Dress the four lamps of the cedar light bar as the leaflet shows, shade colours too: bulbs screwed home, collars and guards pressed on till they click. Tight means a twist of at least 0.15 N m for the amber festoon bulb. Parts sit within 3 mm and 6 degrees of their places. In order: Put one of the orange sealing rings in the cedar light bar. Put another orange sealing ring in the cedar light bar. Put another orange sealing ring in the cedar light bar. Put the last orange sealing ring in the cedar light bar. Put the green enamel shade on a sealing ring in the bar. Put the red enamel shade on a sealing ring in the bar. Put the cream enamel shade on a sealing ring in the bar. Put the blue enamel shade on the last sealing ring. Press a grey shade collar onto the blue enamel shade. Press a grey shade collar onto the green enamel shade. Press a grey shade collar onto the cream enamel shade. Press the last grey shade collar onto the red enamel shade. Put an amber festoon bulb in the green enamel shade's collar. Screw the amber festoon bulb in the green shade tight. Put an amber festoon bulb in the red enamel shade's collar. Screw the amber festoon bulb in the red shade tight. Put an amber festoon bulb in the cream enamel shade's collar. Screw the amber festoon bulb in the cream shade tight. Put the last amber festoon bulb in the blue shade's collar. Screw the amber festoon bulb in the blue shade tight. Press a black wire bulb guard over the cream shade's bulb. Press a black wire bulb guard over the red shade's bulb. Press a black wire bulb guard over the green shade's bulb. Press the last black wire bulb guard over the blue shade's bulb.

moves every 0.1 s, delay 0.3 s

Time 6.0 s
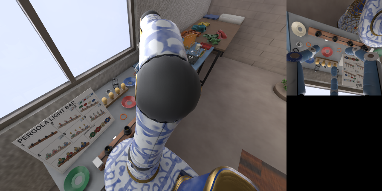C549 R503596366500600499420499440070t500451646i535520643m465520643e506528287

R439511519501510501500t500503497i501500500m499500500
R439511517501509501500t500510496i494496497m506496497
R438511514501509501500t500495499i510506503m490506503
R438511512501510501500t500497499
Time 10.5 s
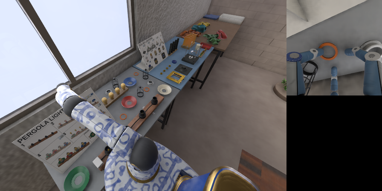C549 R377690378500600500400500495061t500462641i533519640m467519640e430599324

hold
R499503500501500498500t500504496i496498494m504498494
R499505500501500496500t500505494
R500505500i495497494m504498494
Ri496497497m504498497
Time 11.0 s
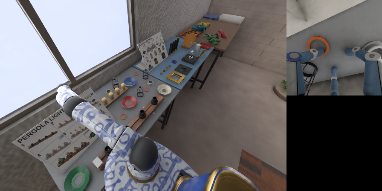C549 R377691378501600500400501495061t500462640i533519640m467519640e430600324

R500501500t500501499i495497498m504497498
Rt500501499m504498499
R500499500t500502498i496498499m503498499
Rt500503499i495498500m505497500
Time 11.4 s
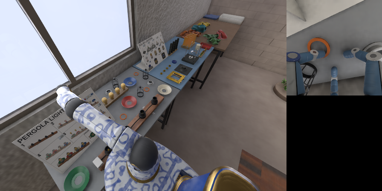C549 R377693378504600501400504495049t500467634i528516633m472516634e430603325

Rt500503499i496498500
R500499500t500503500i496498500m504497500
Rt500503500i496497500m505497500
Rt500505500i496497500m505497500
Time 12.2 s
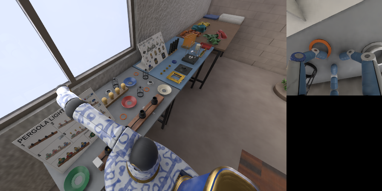C549 R377692378504600501400504495029t500474633i518510633m482510633e430603324

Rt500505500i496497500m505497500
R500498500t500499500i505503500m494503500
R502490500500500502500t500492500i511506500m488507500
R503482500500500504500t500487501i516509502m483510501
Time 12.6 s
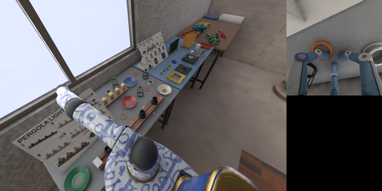C549 R377692378504600501400504495018t500479633i514508633m487507633e430603324

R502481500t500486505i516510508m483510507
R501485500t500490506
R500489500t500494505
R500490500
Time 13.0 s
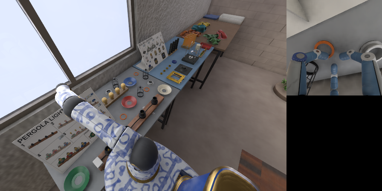C549 R378687378500600501400500495040t500471634i524514634m476514634e431595323

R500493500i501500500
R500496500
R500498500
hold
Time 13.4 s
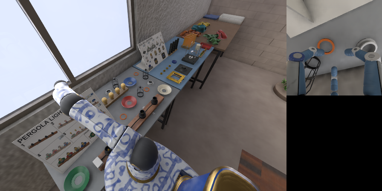C549 R378683378500600501400500495059t500463640i533519640m467519640e431593323

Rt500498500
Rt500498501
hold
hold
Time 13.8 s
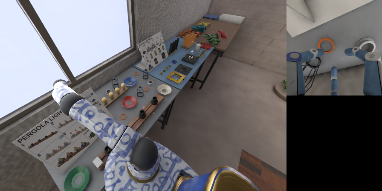C549 R378682378500600501400500495061t500462640i533519640m467519640e431592323

R501495500
R502489500500502500500
R504481500499510501500
R505475500499520501500
R506476500500530500500
R506480499500538500500
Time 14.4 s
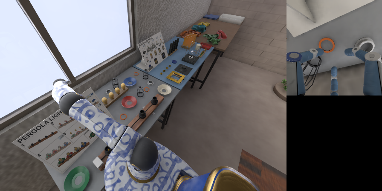C549 R378679378500600501400500498061t500461641i533519640m467519640e432589322

R506486500499541500500e499494491
R507491500499541500500
R506496500499540500500
R506500500500540500500
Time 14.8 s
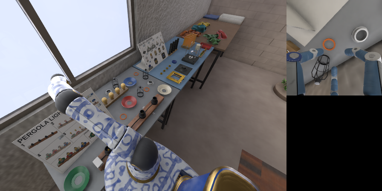C549 R381670378500600500410500544061t500461641i533519640m467519640e432584319

R507507500500539500500
R506514499500536501500
R505521500500527501500
R504526500500517500500
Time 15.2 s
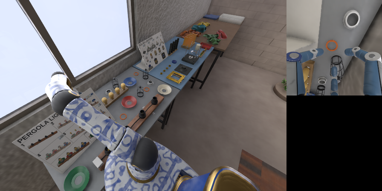C549 R383669378500600500451500587061t500461641i533519640m467519640e431583316

R503524500500508500500
R502517500
R501510500500500500500
R500505500e497506499
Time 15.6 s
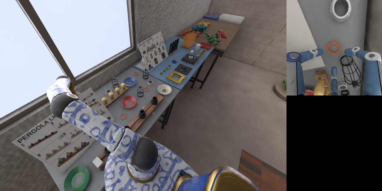C549 R385678378500600500485500599061t500461641i533519640m467519640e429587316

hold
hold
hold
hold
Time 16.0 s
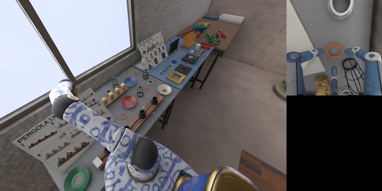C549 R386682378500600500486500599061t500461641i533519640m467519640e429589316

hold
R500506501
R500512502
R500516502
R500516501
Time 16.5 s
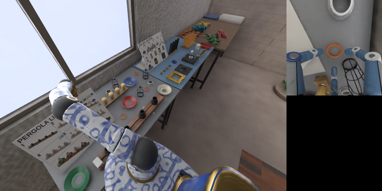C549 R386682378500600500486500599061t500461641i533519640m467519640e429590316

R500513500
R500508500
R500506500
R500506500
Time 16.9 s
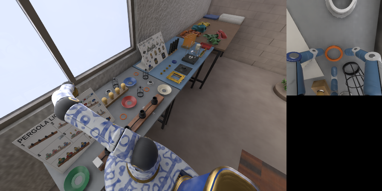C549 R386689379500600499486501599061t500461641i533519640m467519640e428594318

R500504500
hold
hold
R500504501499500500500t500504496i496498494m504498494
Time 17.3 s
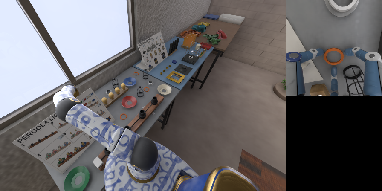C549 R385691379500600499486501599061t500461640i533519640m467519640e428595318

R500505501497500499500t500506494
R500505501i496498494m504498494
R500503500i496498497m504498497
Ri496497498m504497498
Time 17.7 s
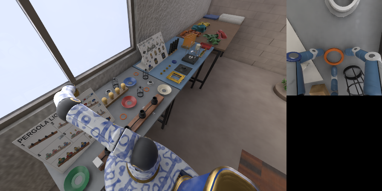C549 R385692379500600497486503599056t500463638i531518637m469518637e428597320

Rt500501499i500499500m501499500
Rt500500503i499499500m501499500
Rt500498504
R500499500
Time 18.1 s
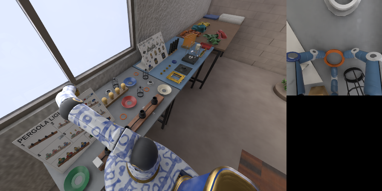C549 R385693379501600496486504599049t500467634i528516633m472516633e429598320

Rt500499500i497499498m503499498
R500500500
Rt500500499i497499499
Rt500501499
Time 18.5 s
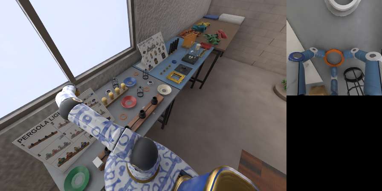C549 R385692379501600496486504599048t500467637i528516634m473515633e429597320

Rm502499500
hold
hold
hold
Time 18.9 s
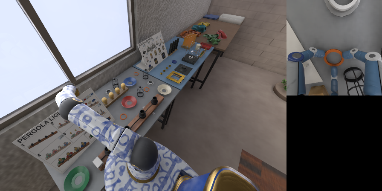C549 R385692379501600496486504599047t500466635i526515633m474515632e429597320

R500499500
hold
R501498500
R501497500
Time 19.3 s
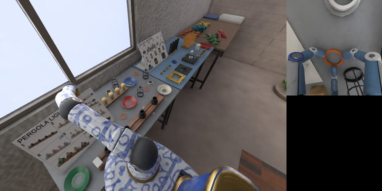C549 R385692379501600496486504599046t500467635i526515633m475515632e429597320

R500496500t500501499i498499499
R500493500m502499499
R500490500
R501483500
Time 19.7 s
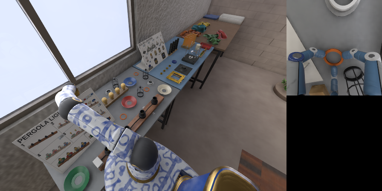C549 R386691379501600496486504599045t500467635i525515633m475514632e429596320

R501475500
R503465500m501499500
R505457500
R507449499
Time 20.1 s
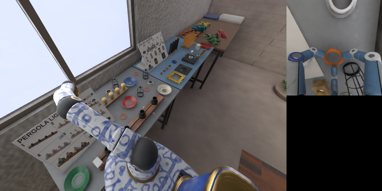C549 R386684379500600496486504599044t500467635i525515632m475514632e429592319

R507445499i499499500e508472492
R508443498e509473492
R508443499499499499500e511476494
R509442499
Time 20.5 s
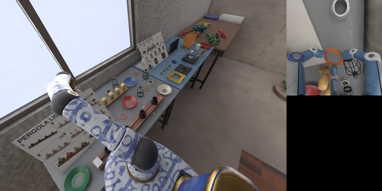C549 R388663378500600497485503599044t500467634i525514632m475514632e432579316

R510443499500499499500
R514445498500497500500
R520447497500495500500
R531455497500490499500
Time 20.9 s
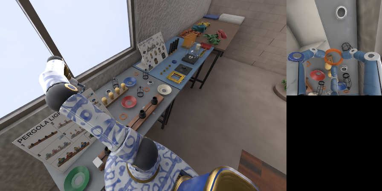C549 R392639378500600497484503599044t500467634i525514633m475514633e438568313

R541464495500484499500
R550477494500477499500e527466482
R555490493500472499500e529468482
R556502493500470499500
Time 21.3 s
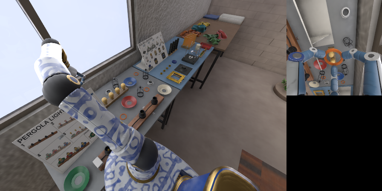C549 R404619377500600497469503595044t500467634i525514633m475514633e447555309

R556511493500469499500
R554519494500470498500t500501499i498499500m502499500
R552525494500472498500
R541523495500478498500t500505498i496498500m504498500
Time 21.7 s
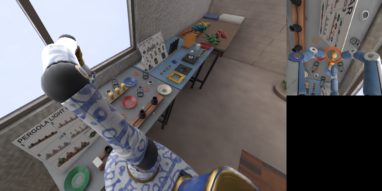C549 R428619373500600498432501574043t500467634i524514632m476514632e461541302

R521512497500489499500i496498500m504498500
R505503499500497499500t500504499i496498500m504498500
R499500500t500505500i496498500m504498500
Rt500505500i496498500m504498500
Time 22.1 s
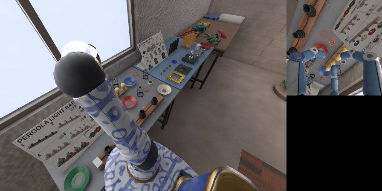C549 R444627371501600499413502550036t500471633i521512632m479512632e470536301

Ri496498500m504498500
Rt500504500i496498500m504498500
Rt500504500i496498500m504498500
Rt500504500i496498500m504498500
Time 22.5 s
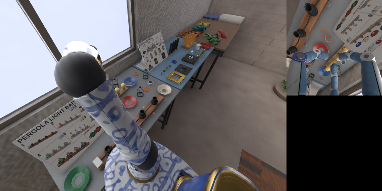C549 R444627371502600499413503549026t500476632i517510632m483510632e470537301

Rt500505500i496497500m504497500
Rt500505500i496497500m504497500
Rt500505500i496497500m504497500
Rt500505500i496498500m504498500
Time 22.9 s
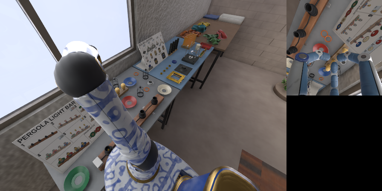C549 R444627371502600499413503550016t500481633i512507632m488507633e470537301

Rt500504500i496498500m504498500
Rt500505500i496498500m504498500
Rt500505500i496498500m504498500
R500499500t500498500i505503500m495503500
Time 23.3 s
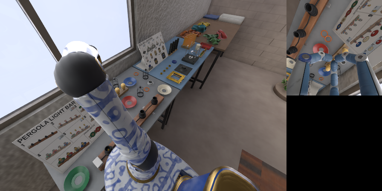C549 R444627371502600499413503550005t500487633i508505633m492504633e470537301

R501494500t500490500i510506499m490506499
R501490500t500484501i515509499m485509499
R502492499t500482500i516510500m483510500
R504498499500499500500t500484503i517510505m483510505
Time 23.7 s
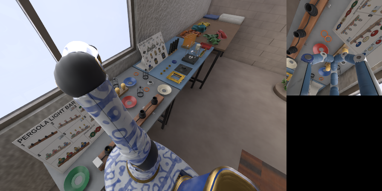C549 R444626371502600499413503550008t500487633i510506633m490506633e470536301

R506510499499497500500t500487506i514508508m486508508
R509522499498495500500
R512536498497492500500
R514546497496489500500
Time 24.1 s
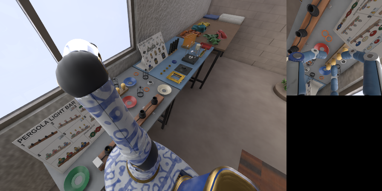C549 R446626371502600498412503548051t500467636i529517637m471517637e471536300

R516554497496487500500
R518558497496486500500
R519559497495486500500
R518557497496487500500t500499501e485522530
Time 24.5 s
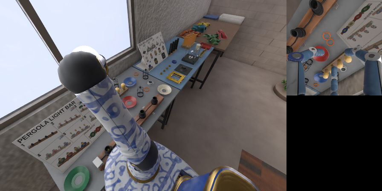C549 R451645370503600493406505534060t500463640i533519640m467519640e468540307

R514551497497490500500e487522526
R510542497499494500500e492519522
R507530499500498501500e495514516
R504520500e497509511
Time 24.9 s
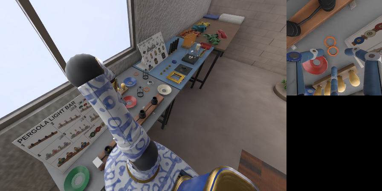C549 R459669368505599487401507515061t500462640i533519640m467519640e462549320

R501511499
R501504500500500500500
R501501500
hold
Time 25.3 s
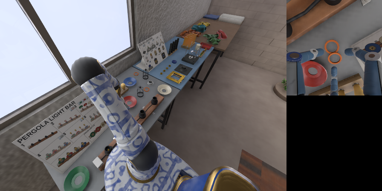C549 R461679368504599487401506513061t500462640i533519640m467519640e460553325

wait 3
R499500500
hold
hold
R500501499
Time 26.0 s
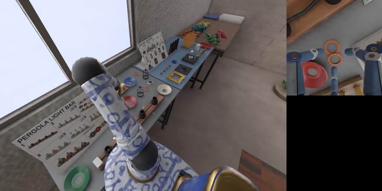C549 R461679368504599487401506513061t500462640i533519640m467519640e460554325

R499505498
R498511497
R498514498
R499515499
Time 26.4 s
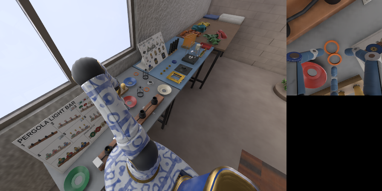C549 R460680367504599487401506513061t500462640i533519640m467519640e459554326

R500514500
R500512500
R500509500
R500506500501500500500
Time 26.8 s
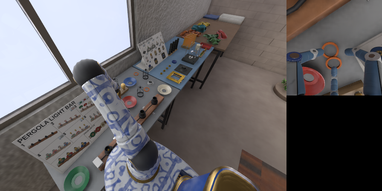C549 R460687367504599486401506513061t500462640i533519640m467519640e458558329

hold
hold
hold
R500501500
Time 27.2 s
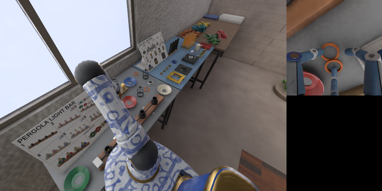C549 R460690367504599487401506513061t500462640i533519640m467519640e458559330

hold
R500501500
hold
R500501500
hold
Rm499501500
R500499501
R499498503
R498498506
R498499507
R497500509
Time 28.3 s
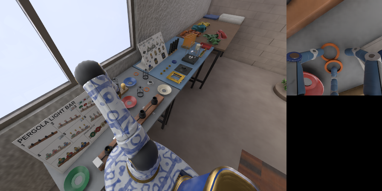C549 R460690367504599487401506513061t500462641i533519640m467519640e458559330

R497500510
R497500510m500500501
R497500509
hold
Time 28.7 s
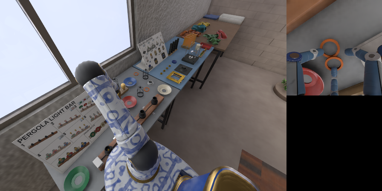C549 R459689371504599487401506513061t500462641i533519640m467519640e457561331

R500499501
R501496499
R501493498m499500500
R500489499501500500500
